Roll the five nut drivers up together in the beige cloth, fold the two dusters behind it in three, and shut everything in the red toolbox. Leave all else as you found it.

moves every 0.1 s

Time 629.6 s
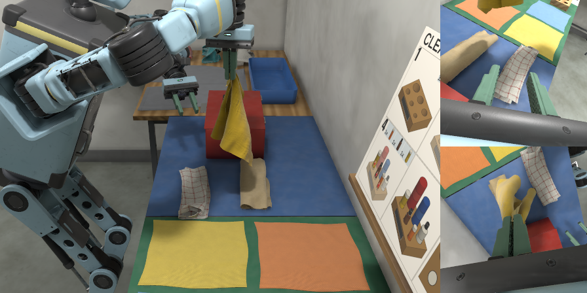C528 R501594514501600502403500523003e459560454 L474642567533547418407500463040e441602686

R481497492498496501500 L500500500
R485497494498496501500
R490497496499497501500
R495499498
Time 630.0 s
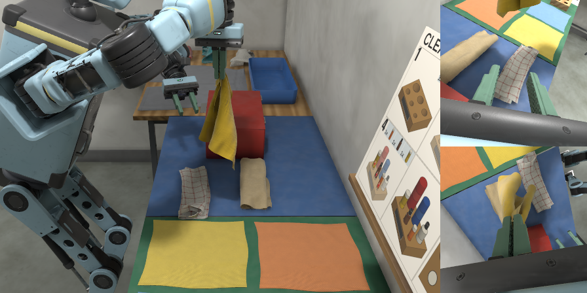C528 R496593512500600500402500518003e456560450 L473642567533547418407500463040e441602686

R498500499
hold
hold
hold
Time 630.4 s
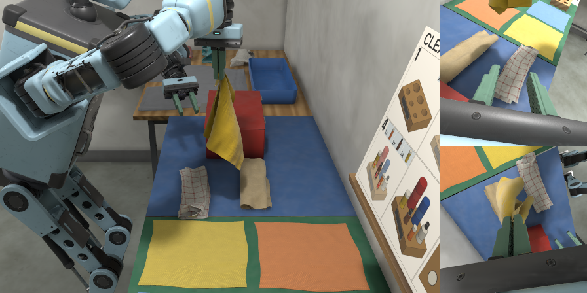C528 R495593512500600500402500518003e456560450 L473642567533547418407500463040e441602686

hold
hold
hold
hold
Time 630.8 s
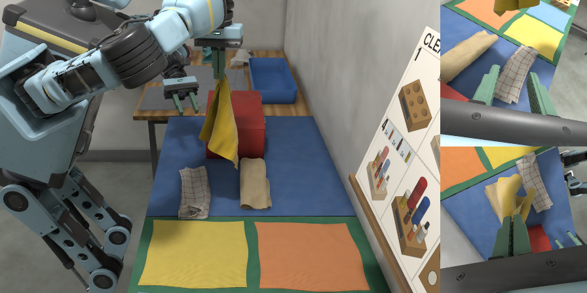C528 R496593512500600500402500518003e456560450 L473642567533547418407500463040e441602686

hold
hold
hold
hold
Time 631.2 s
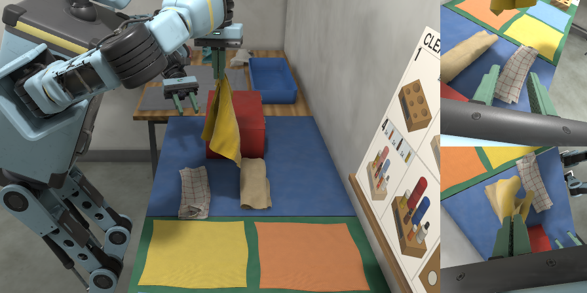C528 R496593512500600500402500518003e456560450 L474642567533547418407500463040e441602686

hold
hold
hold
hold
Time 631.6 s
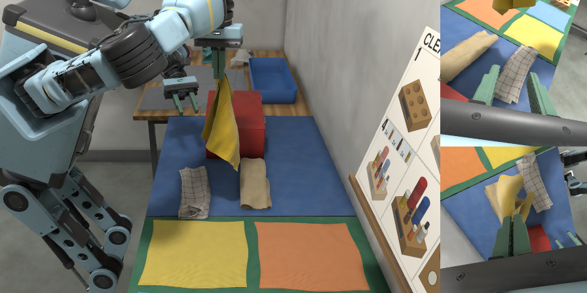C528 R496593512500600500402500518003e456560450 L474642567533547418407500463040e441602686

hold
hold
hold
hold
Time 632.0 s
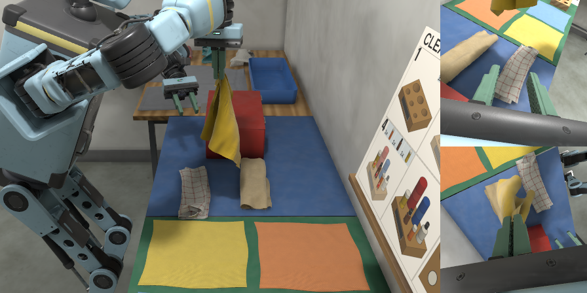C528 R496593512500600500402500518003e456560450 L474642567533547418407500463040e441602686

L506499496496502499500
L512498492492503497500
L518498489488503496500e501523495
L521498487486504495500e501529493
